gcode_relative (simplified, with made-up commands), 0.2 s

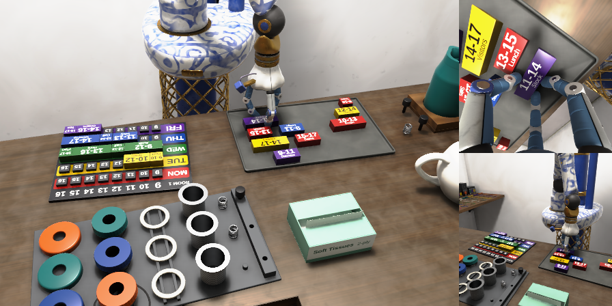R 350 237 26, 9 2 -100, -96 -25 -9, 32, tips 0 -35 146, 16 9 147, -16 10 147. Base. Camera 1272 171 706, -75 -2 -66, -4 100 1

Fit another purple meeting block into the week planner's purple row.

G91 G1 X0.0 Y0.0 Z0.0 A0.0 B0.0 C0.0 S26.0
M100 (middle) 2.4 -1.0 -0.6
